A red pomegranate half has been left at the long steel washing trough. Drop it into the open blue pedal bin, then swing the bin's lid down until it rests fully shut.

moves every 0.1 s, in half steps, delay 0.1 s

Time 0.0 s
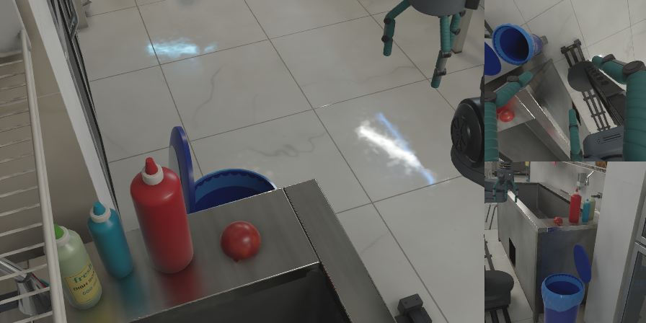C546 R577679483500600501582499558128e584586426

hold
R489504493501500502500
R474510479501498504497
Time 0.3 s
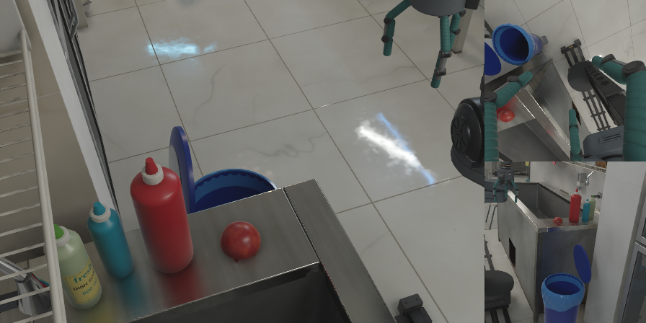C546 R577679483500600501582499558128e584586426

R453518463502496506500
R434524449503496508496
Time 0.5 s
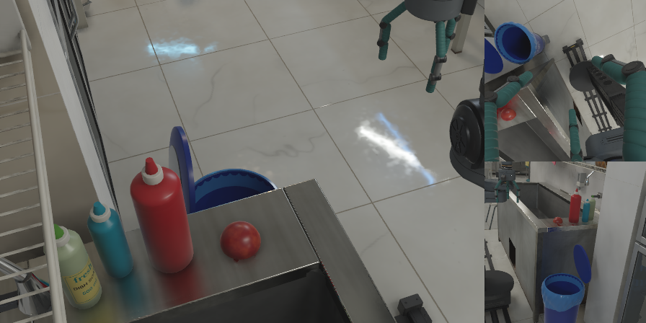C546 R573681480498600502581500559126e583586424

R421528443503496509500
R418530439504496511500
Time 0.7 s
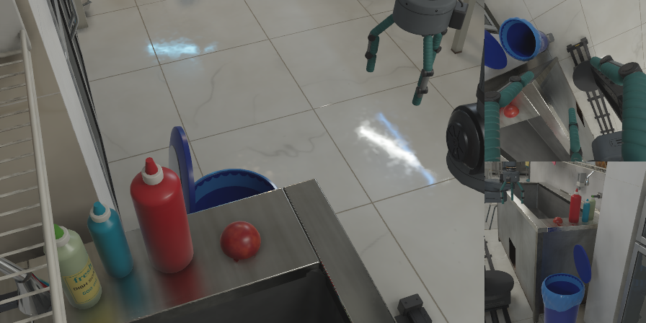C546 R562685472494600503580503560124e579585417

R420528441504494511500
R420528439504494511496
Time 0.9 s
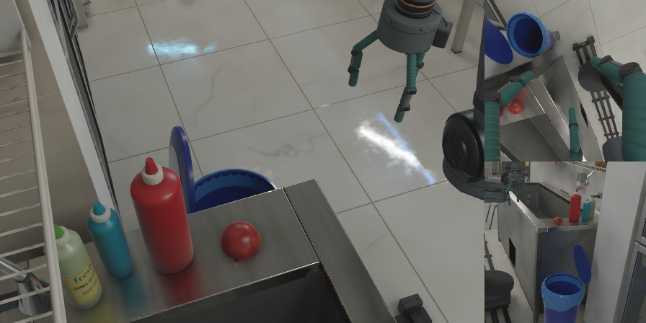C546 R554688465490599505578505562124e577585412

R417530438502494512500
R417530438502494512500
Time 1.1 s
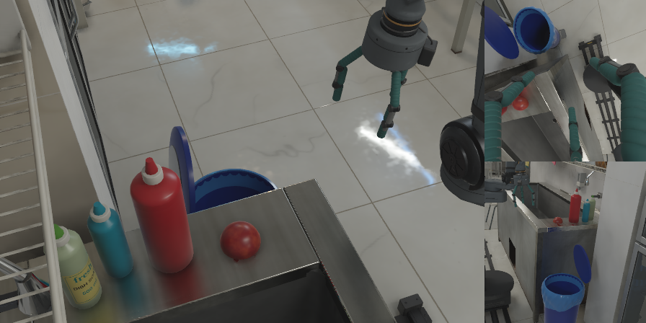C546 R544692458486599506577507563120e575585409

R418530439504494511500
R417528438504496511497
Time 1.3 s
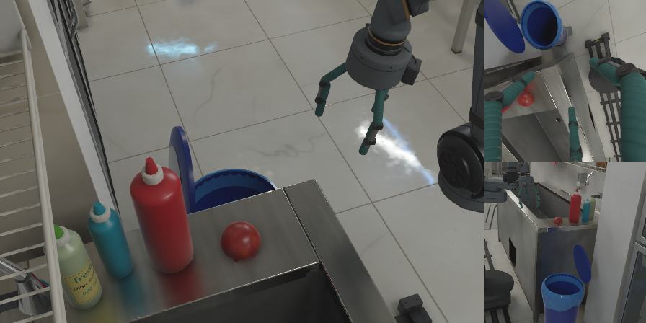C546 R535695451482598507575509565120e571585406

R417528438502496512500e462506471
R417528438503494514500e458510470
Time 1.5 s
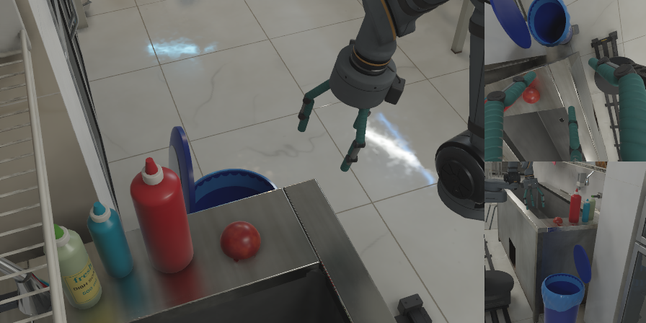C546 R529698446479598507575511566117e570586404

R418528439505494513500
R418528439504494511496
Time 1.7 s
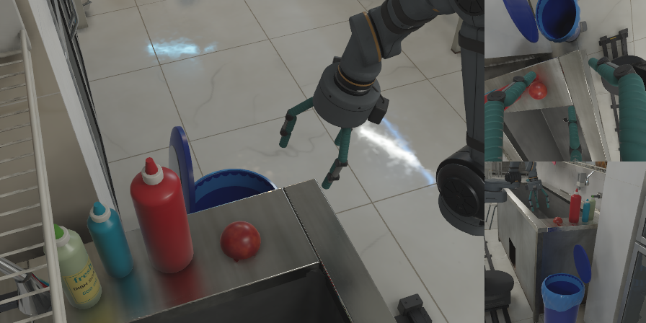C546 R519701439475596508572514568117e565587401

R418528439502494512500
R415528438502494512500
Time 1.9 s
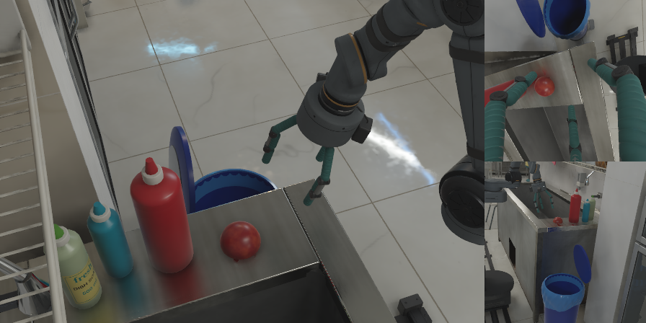C546 R511704432471595508571515569113e560588399

R418526439504494511500
R421524443504494511500
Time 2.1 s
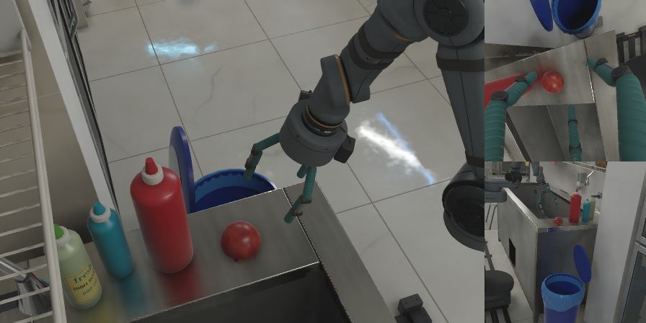C546 R502708425467594509569517571113e555590398

R435518453504496511500
R452510466503498509497
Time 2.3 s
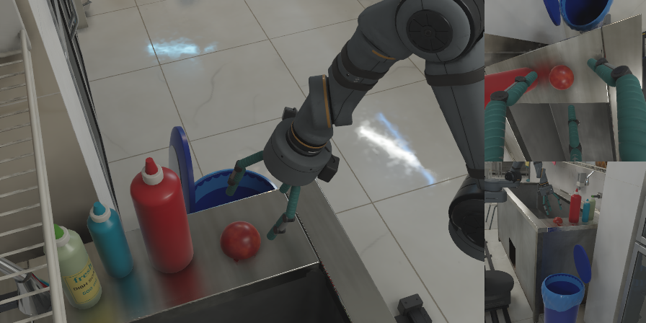C546 R492712418463592510567519572113e548594392

R471504483502498506500
R485500494
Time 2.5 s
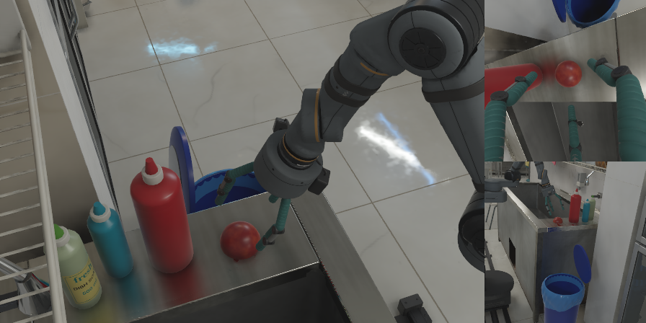C546 R489713415461592510566520573110e546596390

R494498502
hold
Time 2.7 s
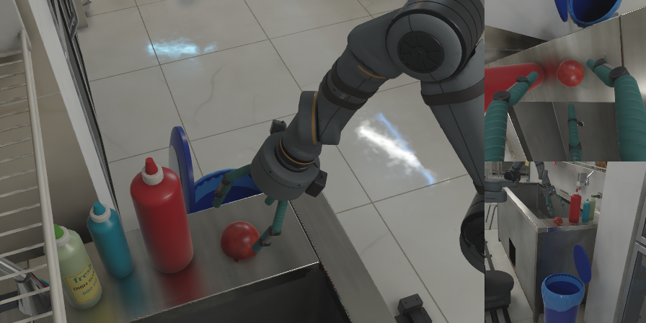C546 R489713416461592510566520573110e546596390

hold
hold
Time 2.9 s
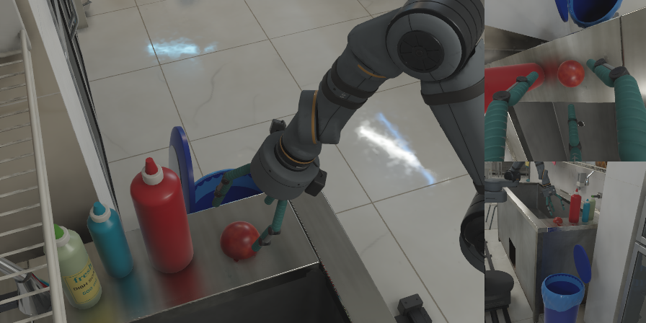C546 R489712416461591510565520573110e546596390

hold
hold
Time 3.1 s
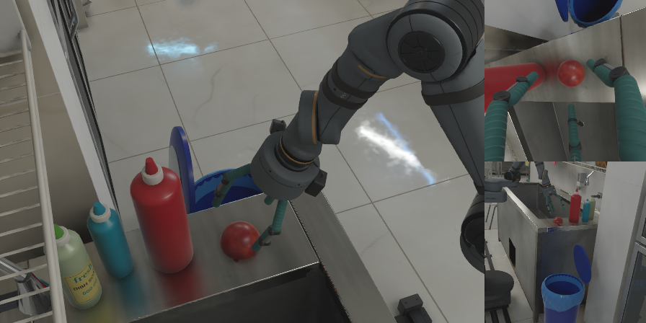C546 R489712416461591510565520573110e546596390

R500504500
R497520499
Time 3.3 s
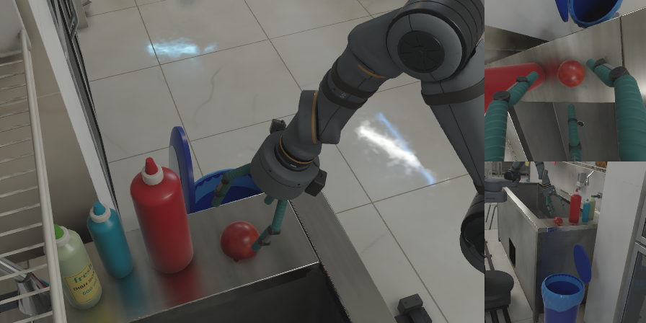C546 R489712416461591510565520573110e546596390

R495540498
R494552496
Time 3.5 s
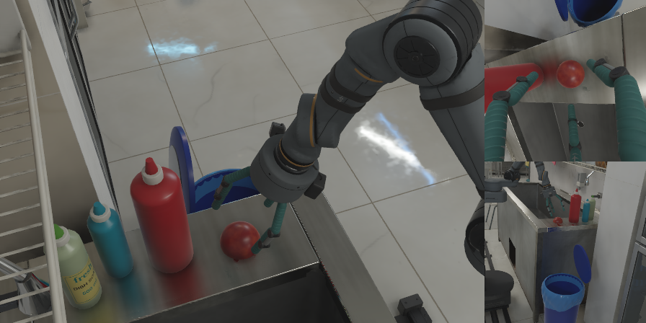C546 R488716416461591510565520573110e545597390

R495554498500500500500
R494546500
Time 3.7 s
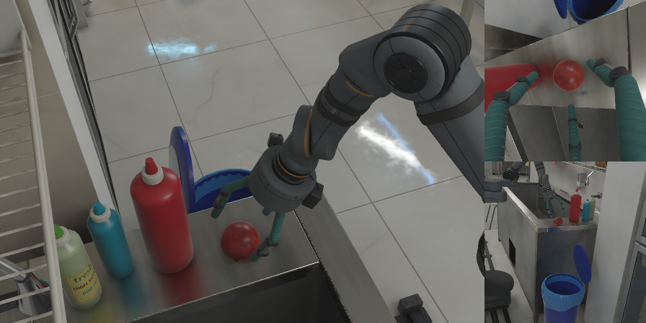C546 R488722415461592510565520573110e543603389

R494534502
R496518501
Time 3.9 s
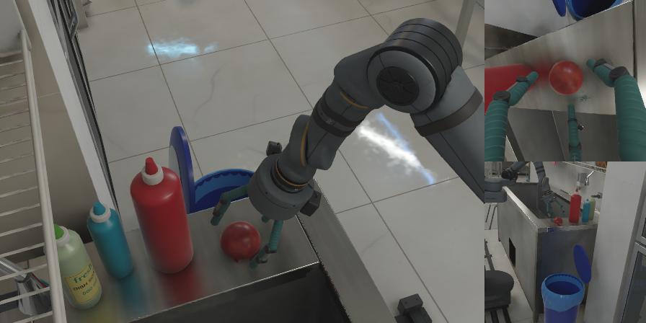C546 R487727415461592509565520573110e542609390

hold
hold
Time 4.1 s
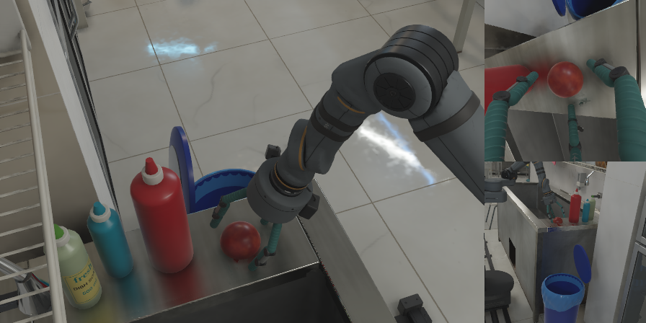C546 R487728415461592509565520573110e542610390

hold
R500500500500500500460
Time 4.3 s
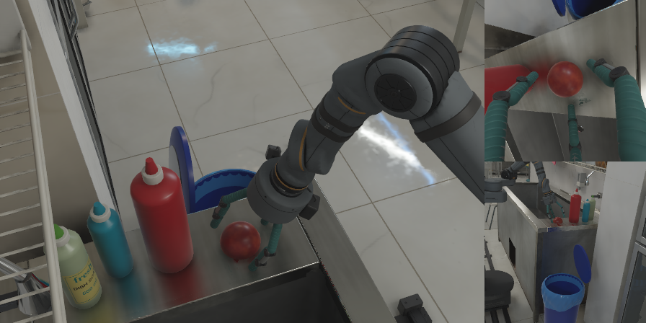C546 R487728415461591510565520573110e542610390

R500500500500500500460
R500500500500500500460
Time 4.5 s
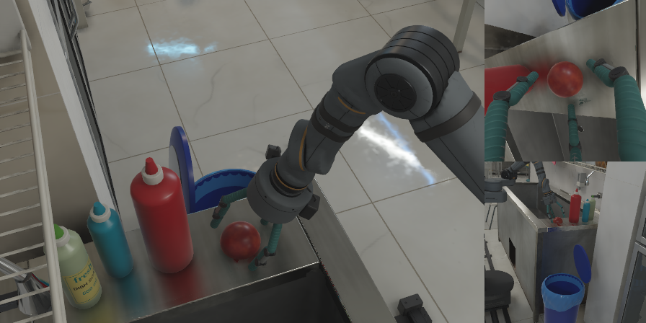C546 R487728415461591510565520573107e542610390

R500500500500500500460
R500500500500500500460
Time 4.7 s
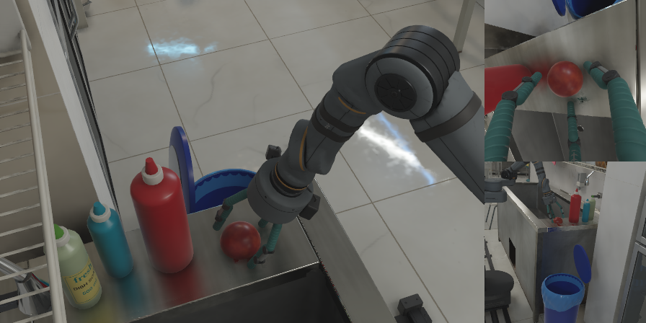C546 R487728415461591510565520573092e542610390

R499502503500500500463
hold
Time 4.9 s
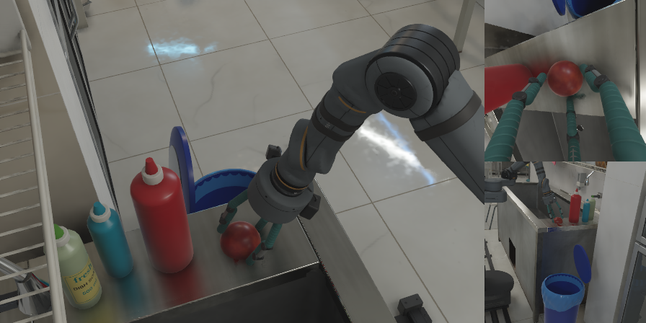C546 R487728415461592509565521573076e542609390

hold
hold
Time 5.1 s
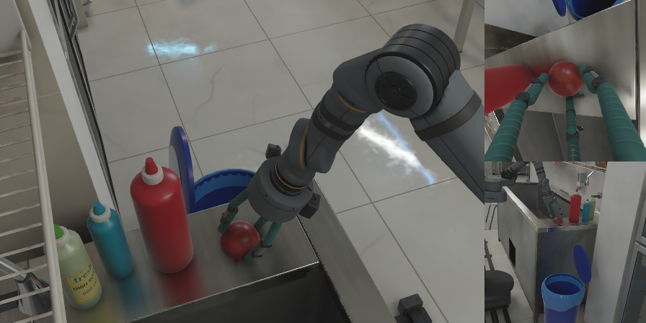C546 R487728415461591509565520573072e542610390

hold
R499500498
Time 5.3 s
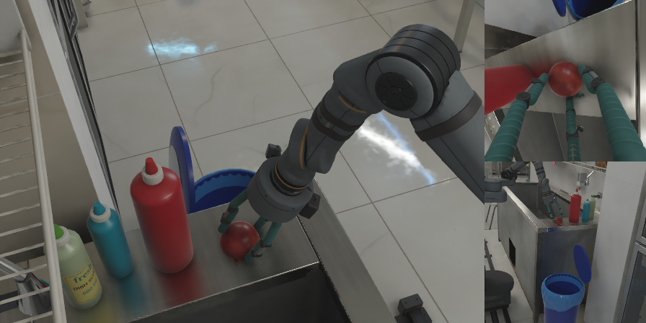C546 R487728415460591510565521573071e542610390

R499484498500500500500
R498464501501500504500
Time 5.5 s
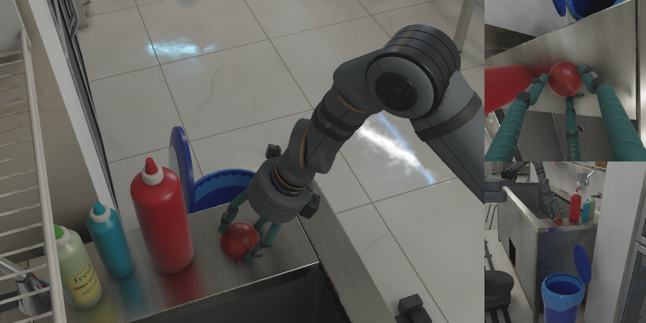C546 R487727415461591510565520573071e542610390

R499444509503500514500
R498436513504500524500
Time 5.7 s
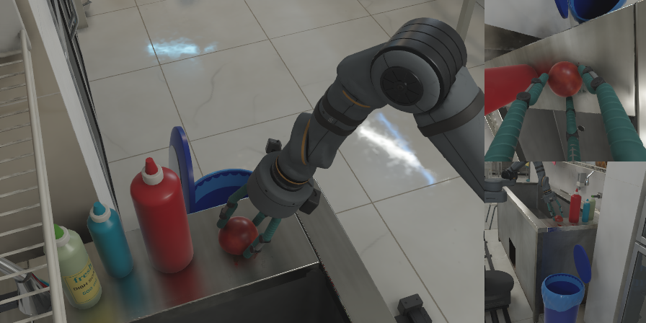C546 R486722416458590510565522573071e543607389

R497440516507500527500
R494450519509500526500
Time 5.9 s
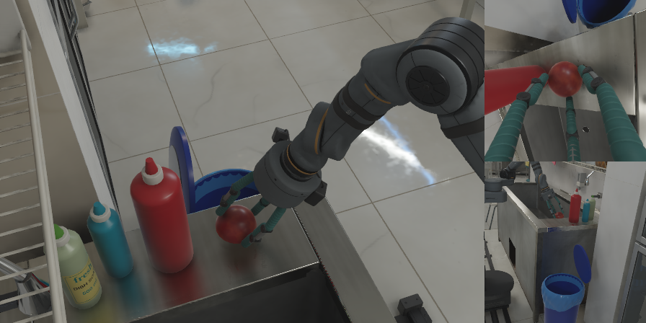C546 R486714418447584512561528574071e554606385

R495466516507500521500
R498478513505500515500
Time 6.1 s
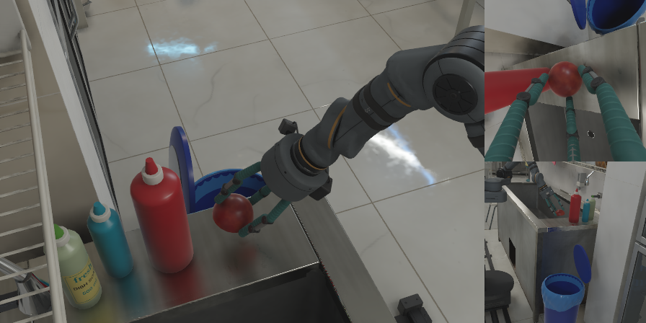C546 R485710420440579514559531575071e559607383

R498488507
hold
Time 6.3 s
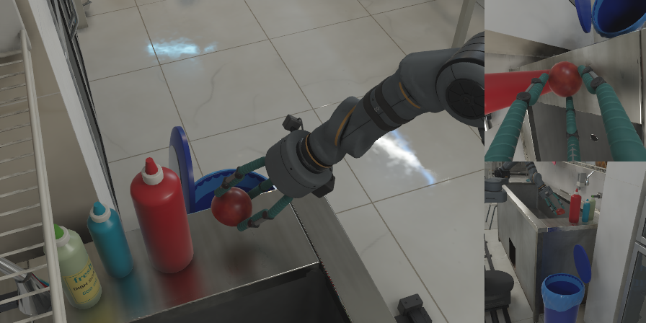C546 R485708421437577515558532575071e562608383

hold
hold
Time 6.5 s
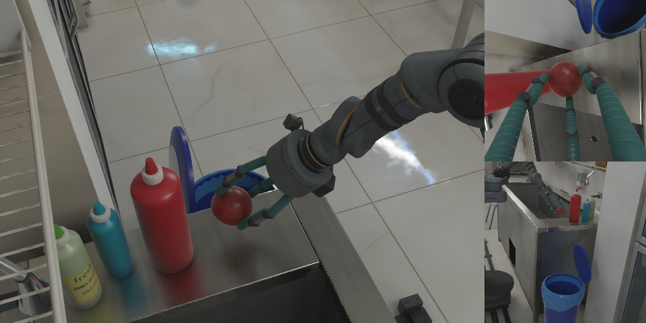C546 R485709421438577515558532575071e562608383

B500499499
B500492494
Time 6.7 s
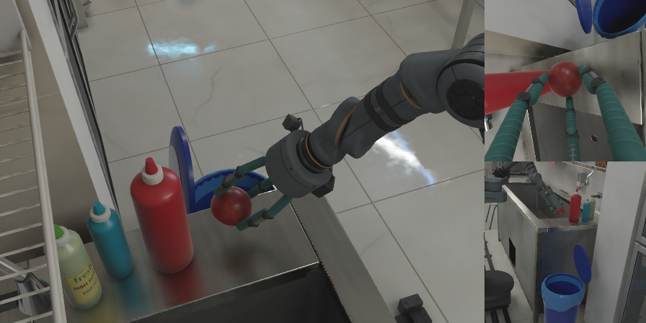C546 R485709421438577515558532575071e562608383

B500480484
R498500505498500501500 B500466473
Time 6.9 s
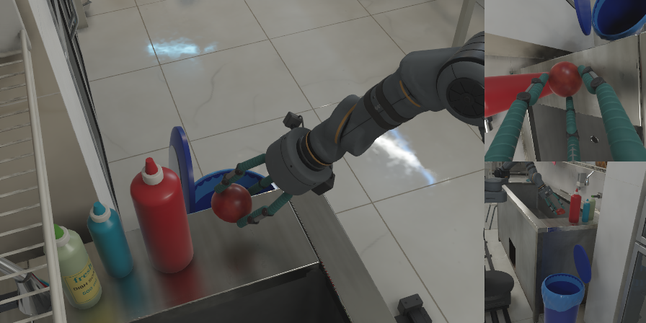C546 R485708426438577517560531574071e560608388

B501454464
B503446458
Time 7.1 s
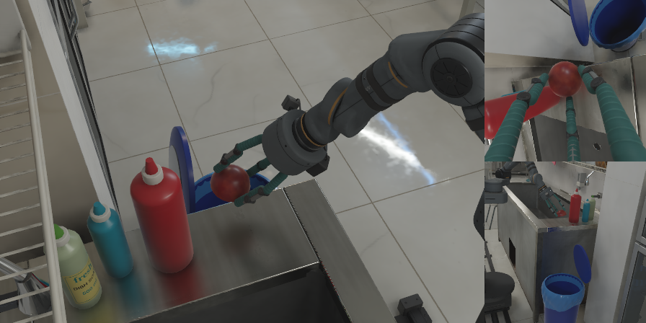C546 R484708439439576519562532571071e559608393

B504443455
B506443455
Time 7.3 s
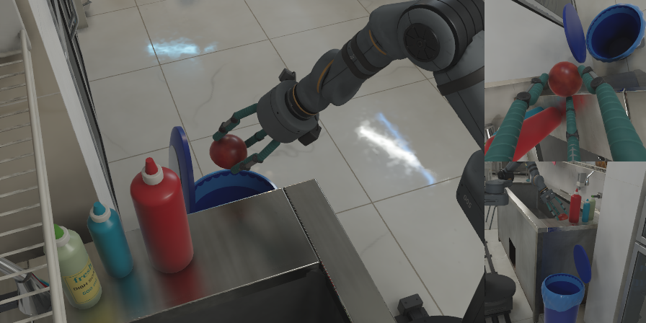C546 R483709461440577523567532567071e555608409

B508447458
B508455464
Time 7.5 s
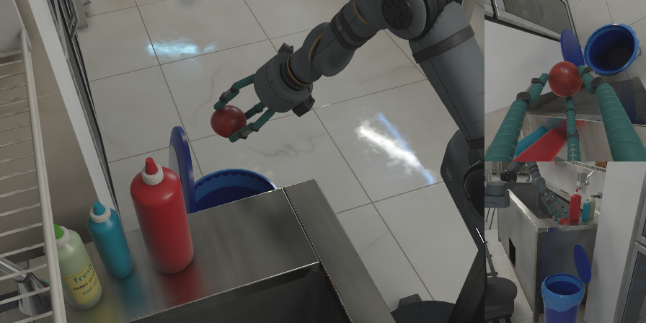C546 R483708483442577527571533562071e551608427

B508465471
B505478482
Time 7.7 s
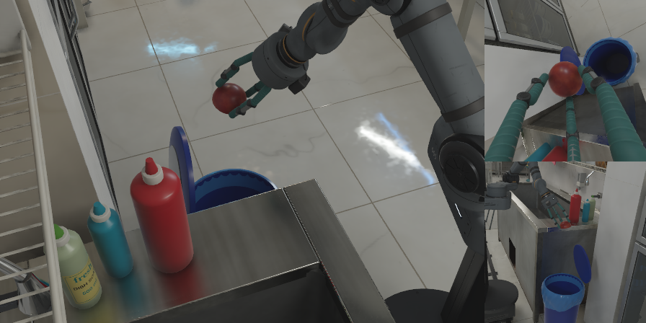C546 R483709500443577529574533558071e549608441

B502492493
hold
